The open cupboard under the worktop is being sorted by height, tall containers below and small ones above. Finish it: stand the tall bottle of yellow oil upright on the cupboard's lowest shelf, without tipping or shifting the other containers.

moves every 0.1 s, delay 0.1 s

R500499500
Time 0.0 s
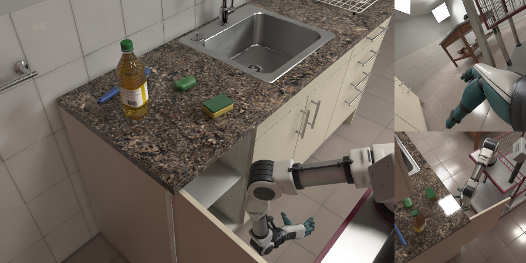C543 R602821470531538587595493469096t515488623i521606624m504606625r487607622e551712429

R500496496500501501500
R500491491499504503500
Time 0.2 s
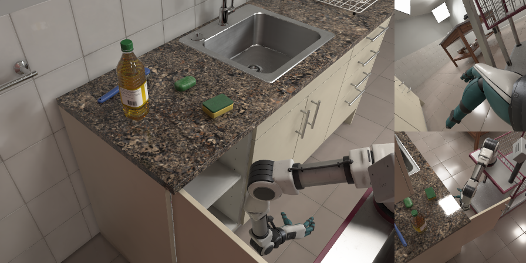C543 R602821470531538587595493469096t515488623i521606624m504606625r487607622e551712429

R500482483499508505500
R499473474498512508500
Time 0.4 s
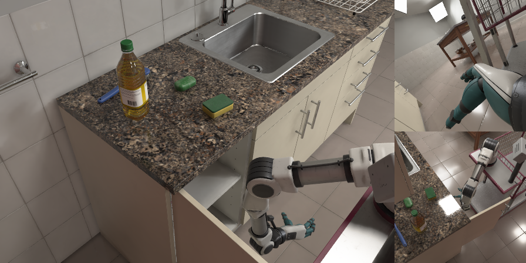C543 R602820468532539586594495467096t515488623i521606624m504606625r487607622e550710430

R498466466497516510500
R497460462497519511500
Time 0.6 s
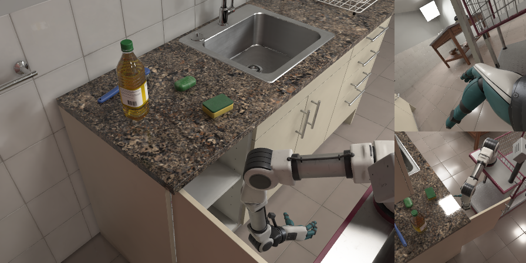C543 R602815463537542583592500460096t515488623i521606624m504606625r487607622e547702432

R496458461498520511500
R495458462498521510500
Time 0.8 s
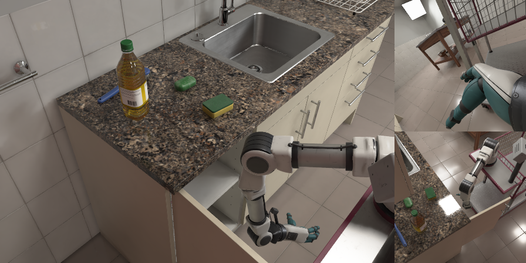C543 R602807454544547577585506448096t515488623i521606624m504606625r487607622e545690436

R494457463498522510500
R493456464498523509500
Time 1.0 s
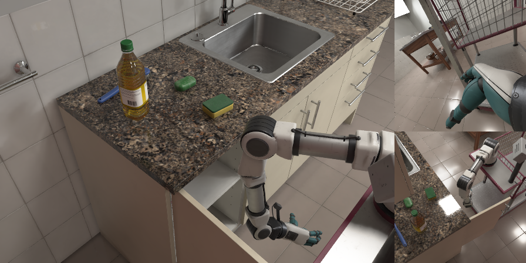C543 R601798446550552569576511436096t515488623i521606624m504606625r487607622e545678440

R491454464499524509500
R490454466499525508500
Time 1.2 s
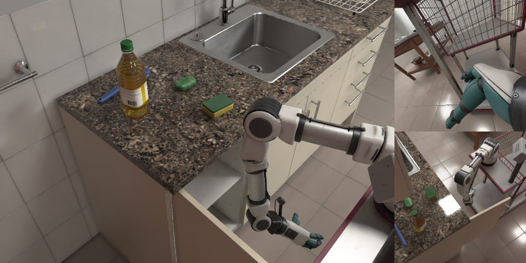C543 R599787436558558557560516422096t515488623i521606624m504606625r487607622e547666446

R488453468498525507500
R486453470498525507500
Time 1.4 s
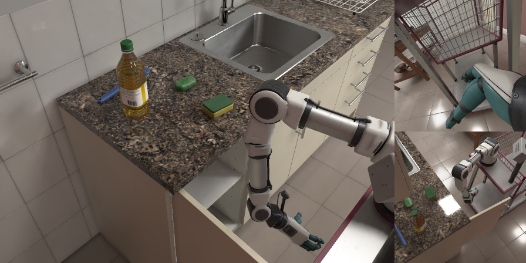C543 R597778428564562546545519413096t515488623i521606624m504606625r487607622e550654451

R483452472498526507500
R481452475497527506500
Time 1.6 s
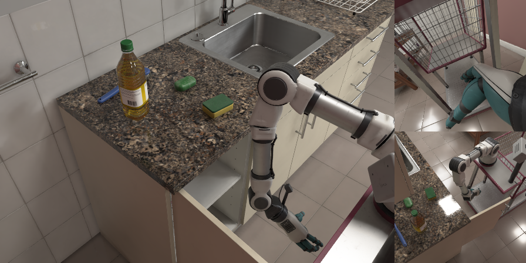C543 R594768422567566534528520406096t515488623i521606624m504606625r487607622e556643457

R479451478497527505500e539457527
R477452482497526505500
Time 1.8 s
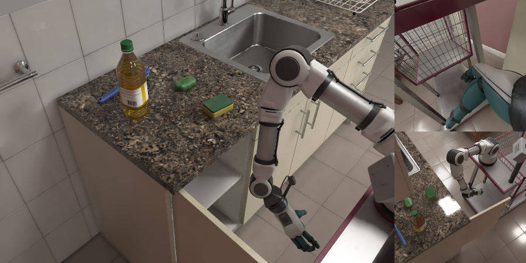C543 R590758416569569519508519402096t515488623i521606624m504606625r487607622e564633464

R474450485497527505500
R473452489496527504500
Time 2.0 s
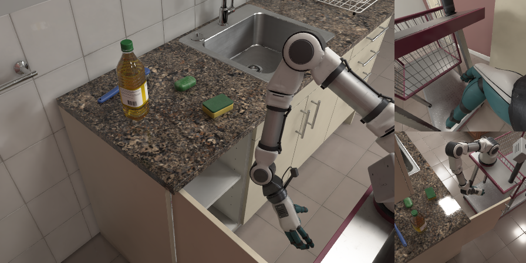C543 R586750413569572508494518402096t515488623i521606624m504606625r487607622e572624468

R470452494495527504500
R468453498495527504500
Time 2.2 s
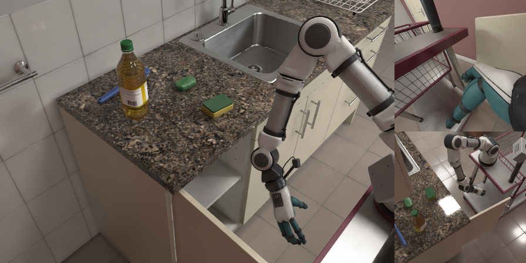C543 R578738409566575490470514406096t515488623i521606624m504606625r487607622e582616473

R466455502496527504500
R464455506496527504500
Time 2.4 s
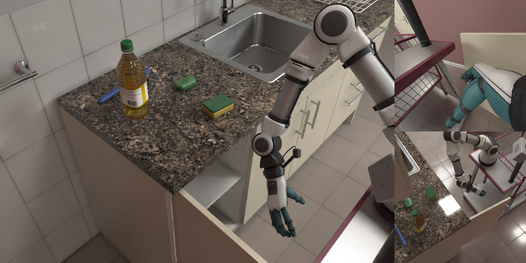C543 R571728409560576475452510413096t515488623i521606624m504606625r487607622e592610476

R464457510496527504500
R464459513496527504500
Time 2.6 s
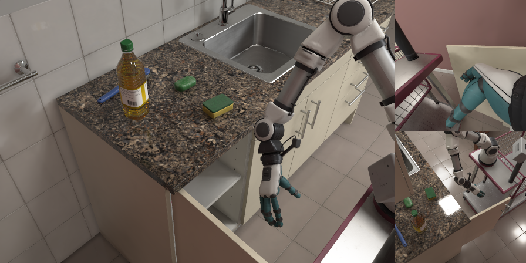C543 R564719410552577463436506424096t515488623i521606624m504606625r487607622e601605478

R462459517497528504500
R463461520497528504500e534483499
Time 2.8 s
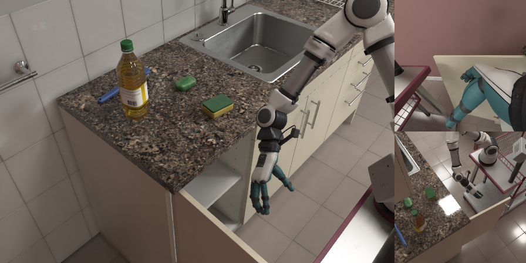C543 R556711413541577452422503437096t515488623i521606624m504606625r487607622e610601479

R463462524497528504500e532485497
R463465526498527503500e528489498
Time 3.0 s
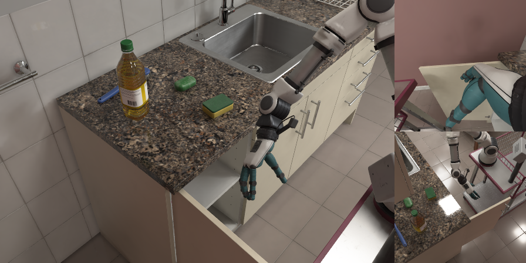C543 R549705416532577445413500450096t515488623i521606624m504606625r487607622e617596478

R464467528498527502500e525491498
R465468529498527502500e523491497
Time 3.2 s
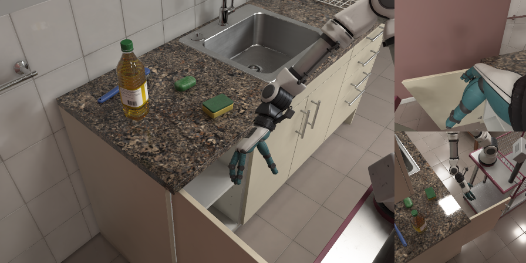C543 R539696423516577438404498473096t515488623i521606624m504606625r487607622e623594477

R466470531499527503500e519493497
R466471533499527502500e516495498
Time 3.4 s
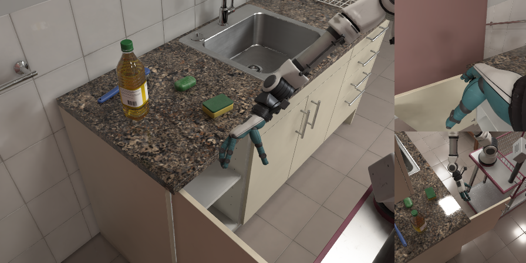C543 R531689429502576435400496492096t515488623i521606624m504606625r487607622e628591476

R467472535499526502500e513497499
R467473536499526502500e510498500
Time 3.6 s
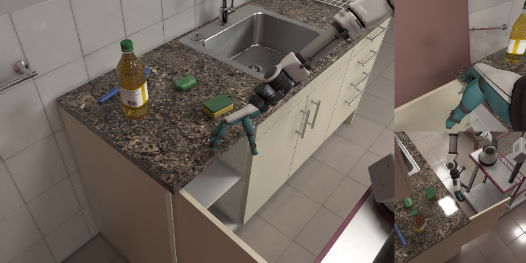C543 R524684436489576436401495511096t515488623i521606624m504606625r487607622e631589475

R467474538499527501500e506500501
R468475537500526500500
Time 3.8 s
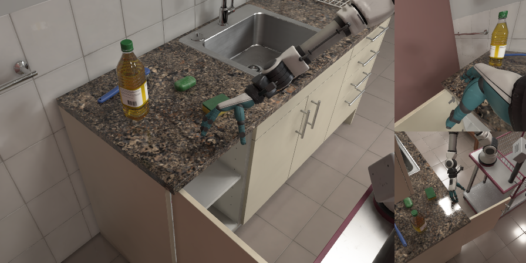C543 R516678444477575438405495530096t515488623i521606624m504606625r487607622e633588474

R469475538500526500500
R469476539500526501500
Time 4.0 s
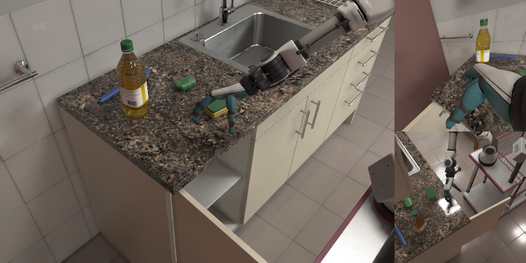C543 R509673453466575444412495547096t515488623i521606624m504606625r487607622e633588473

R469477541499526501500
R470477542499526500500
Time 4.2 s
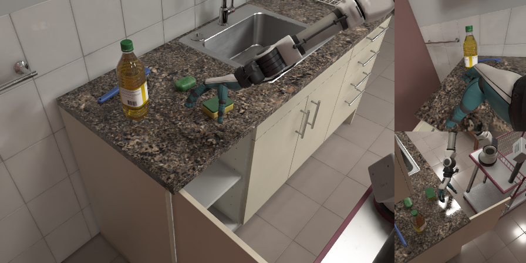C543 R502669462456575451422495563096t515488623i521606624m504606625r487607622e633588474

R470477541499525500500e480498493
R470477542500525500500e477501494
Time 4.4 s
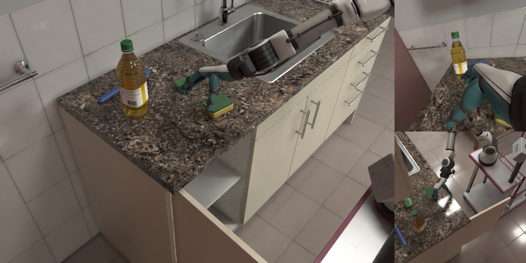C543 R496664471448574459435496576096t515488623i521606624m504606625r487607622e630588473

R471478543499525499500e473504496
R471478543499526499500e470506497
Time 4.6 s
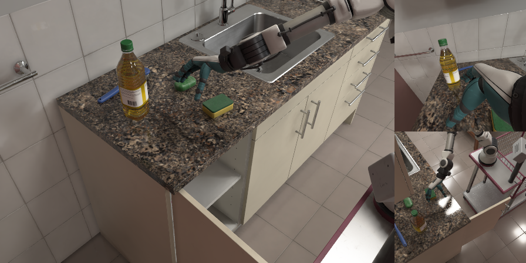C543 R489660480441574468449497586096t515488623i521606624m504606625r487607622e625588471

R473481540499524499500
R475483535499521500500
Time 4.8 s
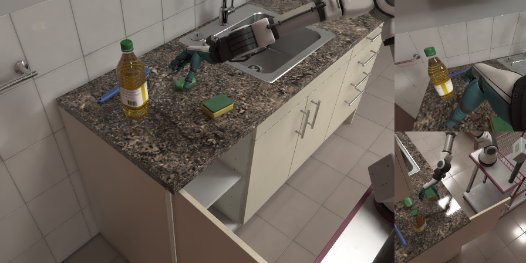C543 R485657488438575475461499592096t515488623i521606624m504606625r487607622e620589471

R482487526500515500500
R488490518500511500500
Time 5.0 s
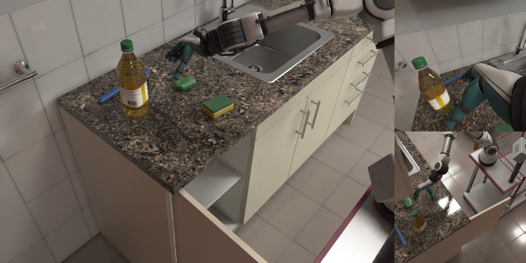C543 R479653497435575486479500598096t515488623i521606624m504606625r487607622e614591471

R494494509501506500500
hold
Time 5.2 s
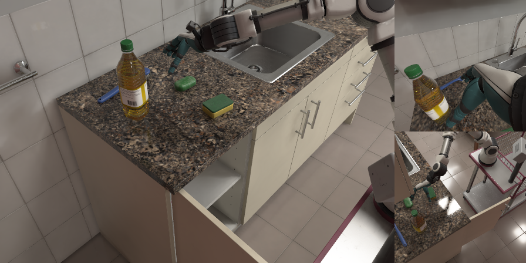C543 R477651501434575490485501599096t515488623i521606624m504606625r487607622e610592470

hold
hold
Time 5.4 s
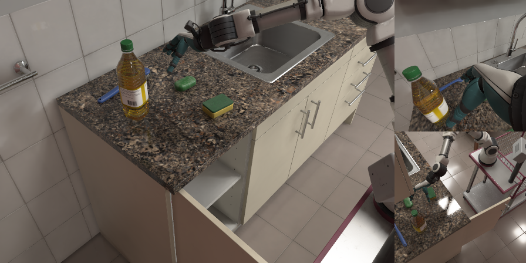C543 R476651501434575491486500599096t515488623i521606624m504606625r487607622e609593470

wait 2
R500498498
R500497497
hold
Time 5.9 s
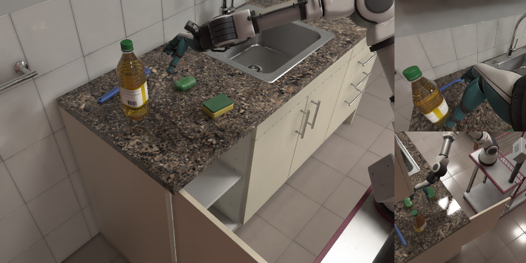C543 R476651501434575491486500599096t515488623i521606624m504606625r487607622e609593470

hold
hold
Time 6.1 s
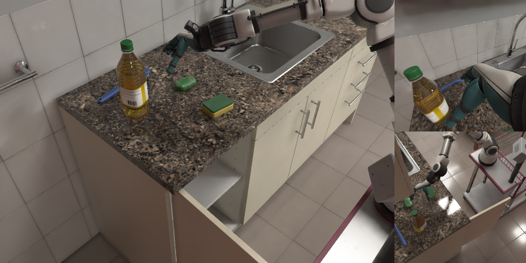C543 R476651501434575491486500599096t515488623i521606624m504606625r487607622e609592470

R495500498
R489503496
R479507494
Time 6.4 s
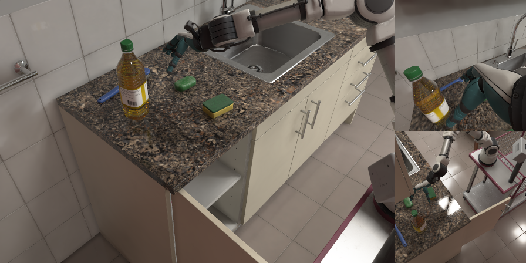C543 R475651501434575491486500599096t515488623i521606624m504606625r487607622e608593470

R471509493500501500500
R464511492
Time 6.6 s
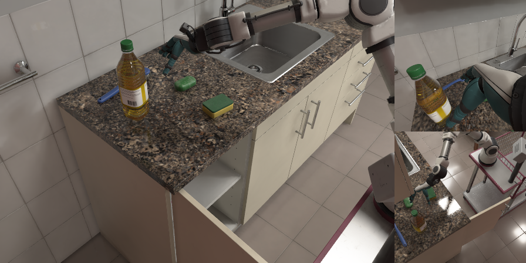C543 R471652500434575491486500599096t515488623i521606624m504606625r487607622e604595470

R463509492
R464508493
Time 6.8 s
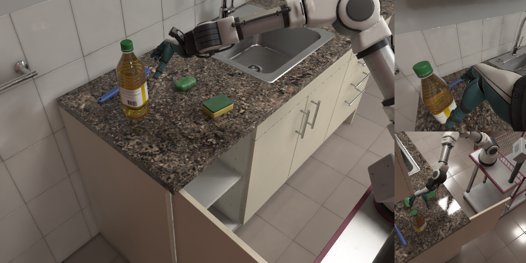C543 R464655499434575491487500599096t515488623i521606624m504606625r487607622e597600470

R467506493
R472505494
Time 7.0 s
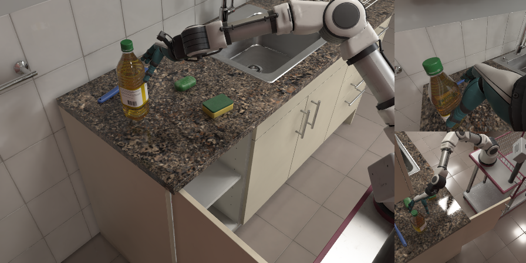C543 R456657498435575491487500599096t515488623i521606624m504606625r487607622e590605470

R479503496
R486501498
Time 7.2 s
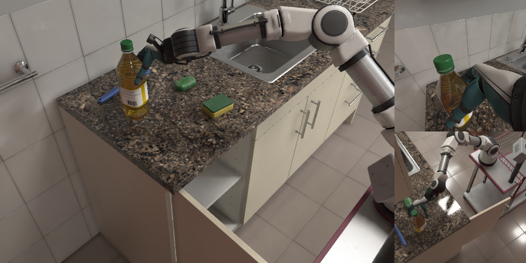C543 R450659496435575491487500599096t515488623i521606624m504606625r487607622e584609469

R491500497
hold
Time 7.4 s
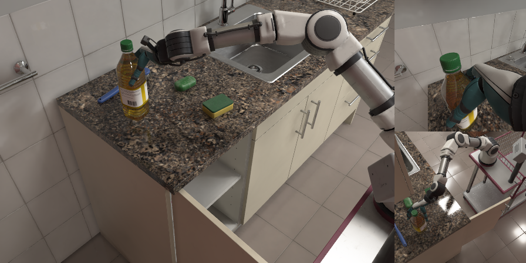C543 R446659496434575491487500599096t515488623i521607624m504606625r487607622e581612468

hold
Ri500498501
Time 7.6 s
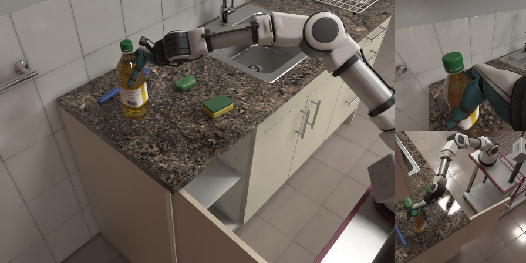C543 R445660496434575491487500599096t515488623i521607624m504606625r487607622e580612467

hold
R500499499t500504501m500495500r500495500
R500500499
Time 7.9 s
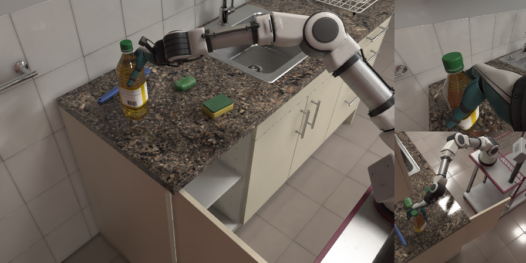C543 R445660496434575491487500599096t515488623i521607624m504606625r487607622e580612467

R500501498t500506501i500499500m500495500r500495500
R500501498t500507500m500495500r500495500
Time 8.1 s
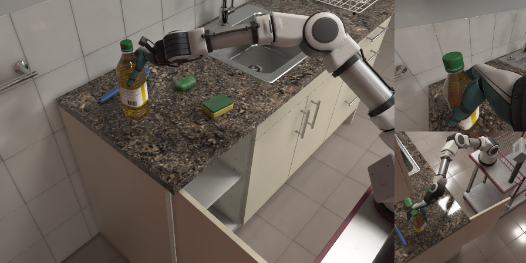C543 R445660496434575492487500599096t515492624i521607624m504602625r488602622e580612467

Rt500506500m500495500r500495500
Rt500505500m500499500r500495500
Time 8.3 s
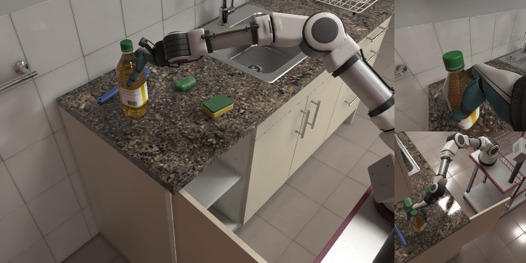C543 R445660496434575492487500599092t515496624i521607624m504600625r488599622e580612467

Rt500506500m500501500r500495500
Rt500506500r500495500
Rt500506500r500495500
Rt500508501i499489503m500497501r500499500
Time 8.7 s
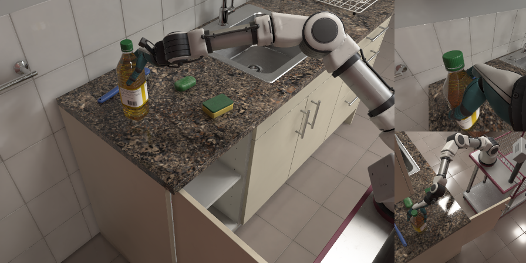C543 R445660496434575491487500599087t515502624i521607624m504601625r487594621e580613467

Rt500523499i499480504m500492500
Rt502538495i499473504m500487500r500498500
Rt502542494i499475503m500488500r500497500
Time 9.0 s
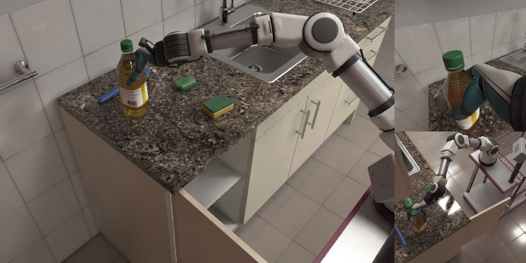C543 R445660496434575492487500599084t515502624i521602625m504600625r487594621e580612468

Rt502543493i499476502m500487500r500492501
R501498498m500486500
R501494498i499478502
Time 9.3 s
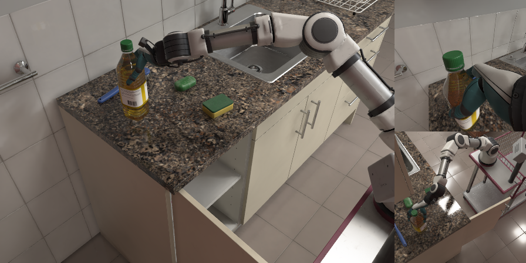C543 R445660496434575491487500599081t516503625i522599625m504599625r487593621e580613468

R500489499i499480502r501494500
R500480499
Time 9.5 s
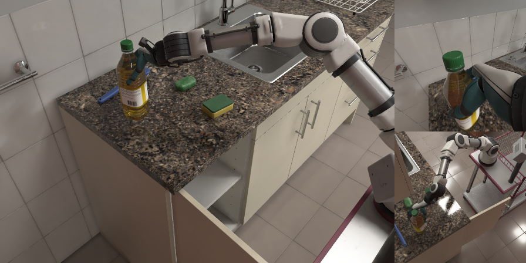C543 R445660496434575491487500599080t515503625i521598625m504598625r487593622e580612467

R501473499
R503474499
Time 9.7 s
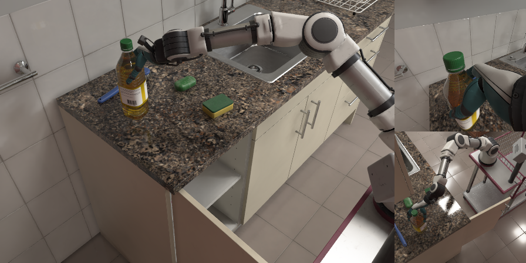C543 R445658496434575491487500599079t514504625i522597625m504599625r486594622e580612467

R502480499
R502488499
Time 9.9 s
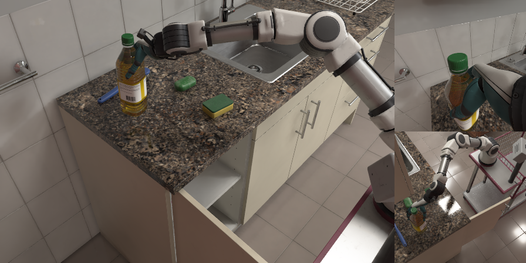C543 R445653496434575491487500599079t513504625i521597625m504599625r486594622e580611466

hold
Rt505542493i499482502r502492500
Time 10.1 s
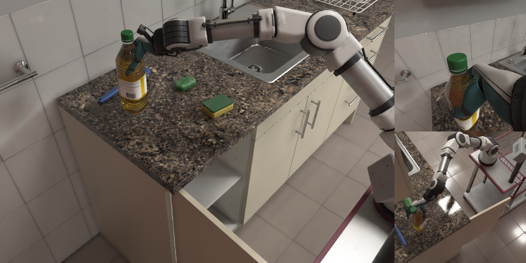C543 R445651496434575491487500599079t513504625i521597625m504599625r486594622e580610466

hold
R502495499
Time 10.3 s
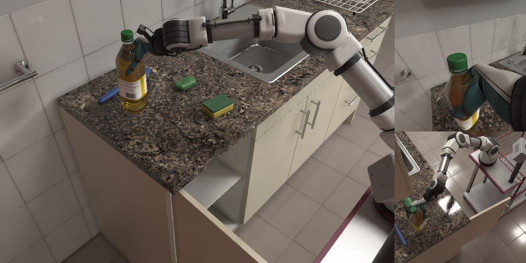C543 R445651496434575491487500599079t513504625i521597625m504599625r486594622e580610466

R505494494e503499502
R510493486500501500500
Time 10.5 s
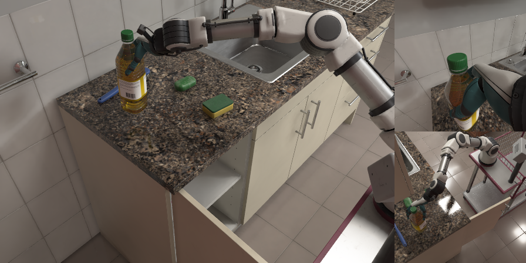C543 R445651496434575491487500599079t514504625i521597625m503599625r486594622e580610466

R518491474
R525488465500501500500t505542493i499481502
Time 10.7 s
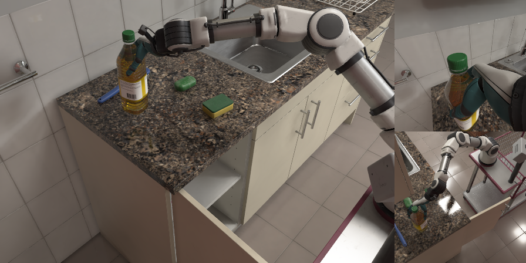C543 R447651493434575492488500599079t514504625i521597625m503599625r486594622e582609466

R531487458500502500500
R533487455
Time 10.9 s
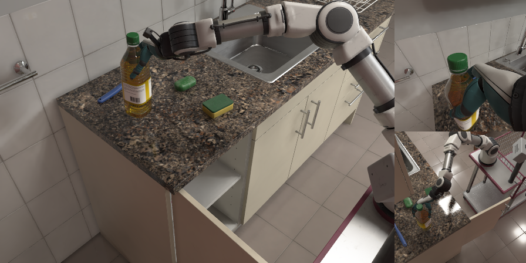C543 R450649488434575492488500599079t514504625i521597625m503599625r486594622e587602464

R535487452500501499500
R535488454500502499500
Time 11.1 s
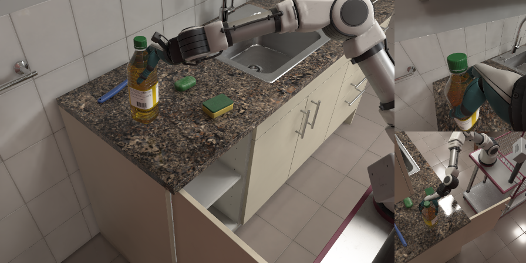C543 R459647477433574493490500599079t515504625i521597625m503598625r486594622e592595460

R536489452e523473479
R537490453500502499500
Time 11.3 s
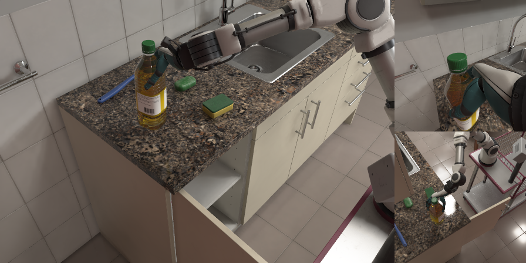C543 R464646470433574494491500600079t515504625i521597625m503598625r486593621e597588455

R537492454
R537493454500501499500
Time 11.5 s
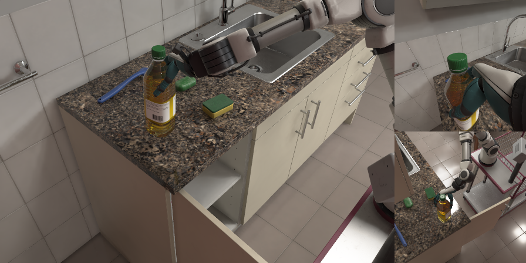C543 R473644458433574495492500600079t515504625i521597625m503598625r486593621e603583450

R539495454500501499500
R540498455500502499500t504542492i498482501r502492501e523481472
